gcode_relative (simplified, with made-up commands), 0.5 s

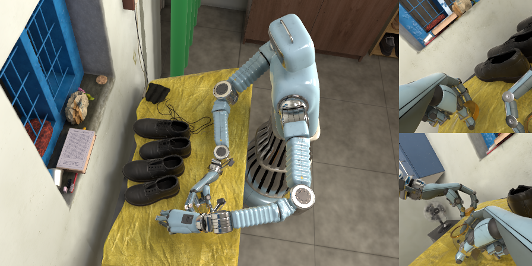R 420 493 767, -42 83 -38, 88 47 6, 44, tips 16 62 128, 26 121 128, 7 123 128, -10 64 58, -22 62 51. L 534 563 797, 1 0 -100, -98 19 -1, 37, tips 16 -63 127, 27 -116 128, 7 -117 127, -10 -63 59, -22 -62 51. Camera 518 1062 2195, -4 -55 -84, -100 -4 7

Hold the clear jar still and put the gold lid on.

T1 G91 G1 X-0.1 Y0.1 Z0.0 A0.0 B0.0 C0.0 S28.9
T2 G91 G1 X-69.1 Y-42.9 Z51.3 A0.1 B0.3 C-4.9 S22.6
T2 M100 (thumb) 0.3 2.3 1.1
T2 M100 (index) 0.2 -1.0 0.0
T2 M100 (middle) -0.9 -1.9 1.2
T2 M100 (ring) -0.4 -1.3 -1.2
